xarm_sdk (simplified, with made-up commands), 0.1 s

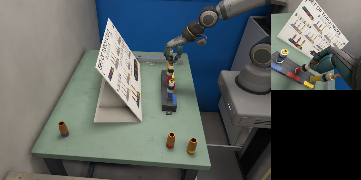R 420 1 171, 0 0 -100, 99 -16 0, 1, tips 12 32 104, 20 45 105, 5 47 105. Base. Camera 506 747 627, 7 -76 -64, -100 -9 0
arm.set_servo_cartesian([420.0, 1.3, 171.3, -180.0, -0.3, 80.8])
arm.set_gripper_position(15)
arm.move_thumb(11.7, 32.1, 103.8)
arm.move_index(20.0, 44.9, 105.3)
arm.move_middle(5.2, 47.2, 105.1)
base.move(0.0, 0.0, 0.0)

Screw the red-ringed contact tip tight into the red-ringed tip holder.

arm.set_servo_cartesian([421.0, 2.0, 171.6, -180.2, -0.1, 48.5])
arm.set_gripper_position(0)
arm.move_thumb(13.7, 41.0, 100.7)
arm.move_index(18.6, 40.8, 103.7)
arm.move_middle(4.7, 42.6, 103.0)
